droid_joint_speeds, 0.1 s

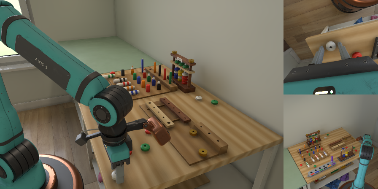R joints 59 -5 124 0 61 -48, 318 -425 781, 0 0 -100, 19 98 0, 46. Base. Camera 135 -838 1258, 49 74 -45, 83 -56 -1

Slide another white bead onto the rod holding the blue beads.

[0.00, 0.01, 0.01, 0.00, -0.02, 0.00, 0.58, 0.000, 0.000, 0.00]
